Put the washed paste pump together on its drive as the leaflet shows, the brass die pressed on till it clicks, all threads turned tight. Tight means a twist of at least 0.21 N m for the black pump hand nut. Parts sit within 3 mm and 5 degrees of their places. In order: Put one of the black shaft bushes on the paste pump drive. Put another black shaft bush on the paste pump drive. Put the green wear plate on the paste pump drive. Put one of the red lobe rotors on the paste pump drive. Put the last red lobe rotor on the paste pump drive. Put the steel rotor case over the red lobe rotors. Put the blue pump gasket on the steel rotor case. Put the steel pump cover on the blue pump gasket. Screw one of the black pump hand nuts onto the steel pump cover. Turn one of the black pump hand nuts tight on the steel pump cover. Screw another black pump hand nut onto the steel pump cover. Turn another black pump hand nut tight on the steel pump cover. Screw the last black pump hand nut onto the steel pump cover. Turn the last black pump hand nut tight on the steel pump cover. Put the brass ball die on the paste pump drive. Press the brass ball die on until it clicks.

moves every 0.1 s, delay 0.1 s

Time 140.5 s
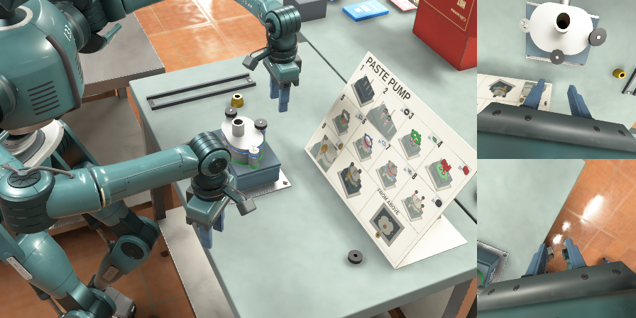C543 R490727443500600500456500410037e421668410 L526719539500600500468500595046e482664600

B510479542
B512475550
B513472557
B515469563
B516467567
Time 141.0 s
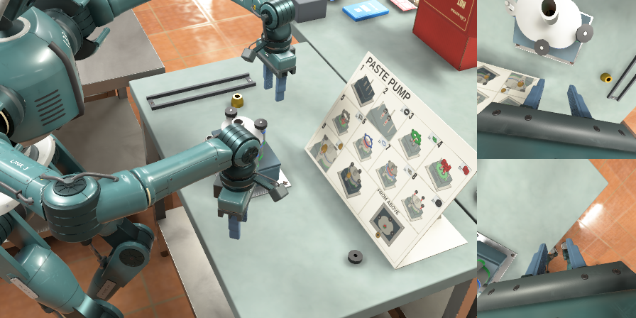C543 R505727451500600500475500403037e447668406 L522719553500600500450500587046e466664604

B517465570
B518465572
B518465572
B517465571
B517466568
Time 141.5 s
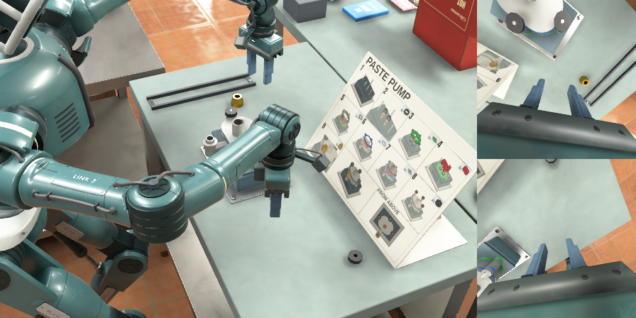C543 R522727465500600500499500400037e474668406 L514719568500600500431500572046e449664604

B516468565
B514471560
B512474553
B511477545
B509481538
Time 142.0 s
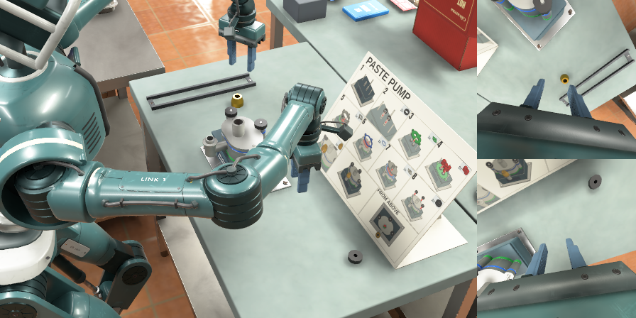C543 R534727482500600500522500403037e501668414 L502719580500600500415500553046e430664600

B506486529
B504491519
B502496509
hold
hold
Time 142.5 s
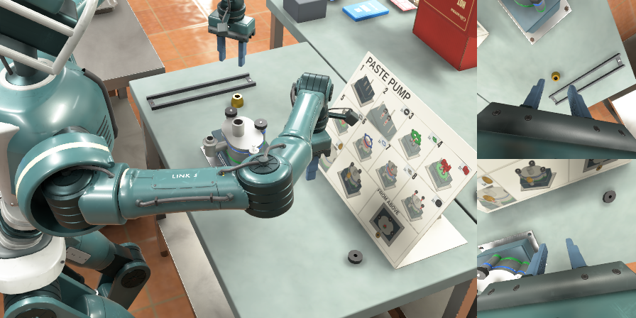C543 R538728490500600500532500405037e512668419 L497719584500600500411500545046e423664597

hold
hold
R506505492500503500500 L501509503500499500503
R513510482500507500506 L502520507500497500506
R521516471500512500500 L504533512500494500500
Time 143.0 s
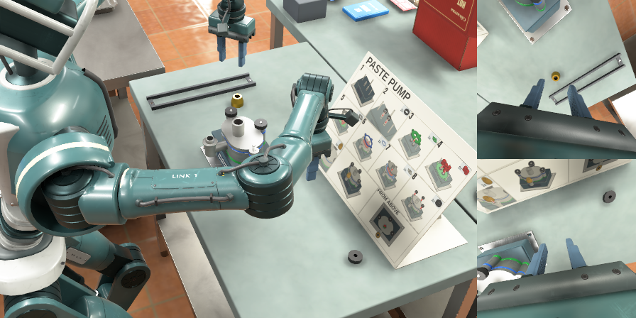C543 R540729488500600500529500404037e512669416 L497721585500600500410500544052e424666597

R528521462500516500509 L506542515500493500505
R532525456500519500500 L506546516500493500500
R534525454500520500504 L506544515500493500500
R533524456500519500500 L504534512500494499500
R529522460500517500500 L503523508500496499500
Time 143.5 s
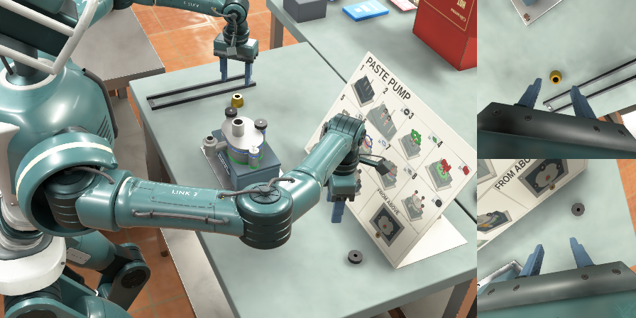C543 R556741466500600500496500400052e511676405 L500744593499600500405500532057e427676596

R522516469500513499500 L501511504
R515511479500508499500
R508505490500504500500
R502501497500501500503
hold
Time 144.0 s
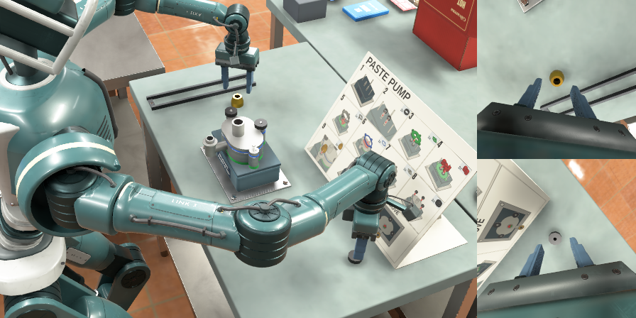C543 R565748454500600500479500402052e510679403 L500748595500600500405500530057e427677596

hold
hold
hold
R499508502499500500500
R499516503
R499523503
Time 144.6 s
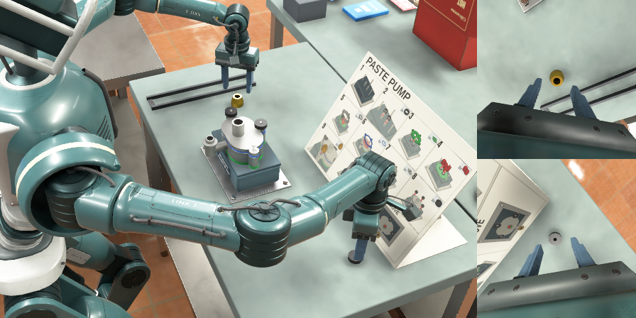C543 R565749454500600500479500402055e510679403 L500748595500600500405500530057e427677596

R499524503500499500500
R499521501
R500516500
R500508500
hold
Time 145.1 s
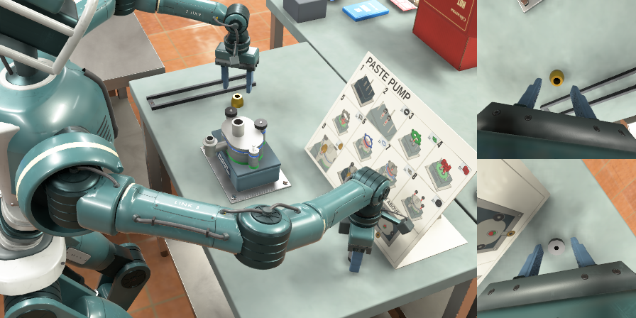C543 R564760455500600500480499402055e510685406 L500748595500600500405500530057e427677596

R500501500500500500460
R500501500500500500460
R500501500500500500460
R500501499500500500460
hold
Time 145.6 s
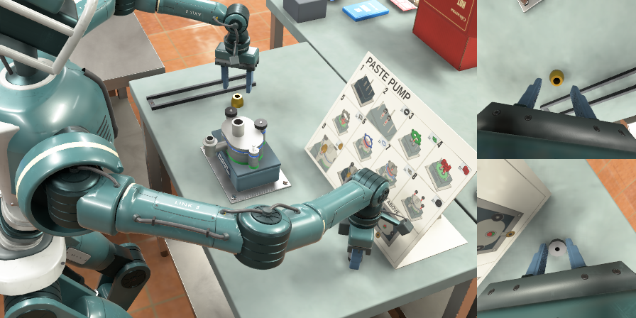C543 R564760455500600500480500402030e510685406 L500748595500600500405500530057e427677596

hold
hold
hold
R498491502499499500500
R493481506499496500500
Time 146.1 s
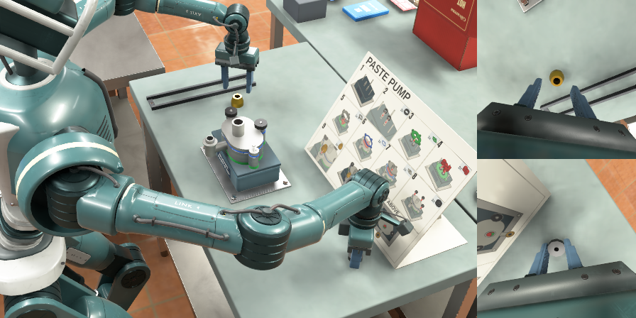C543 R564759455500600499480499402029e510684406 L500748595500600500405500530057e427677596

R483474519500488500500e501483498
R472474530500480500500
R464474538500475500500
R461473541500473501500
R460472542500472501500
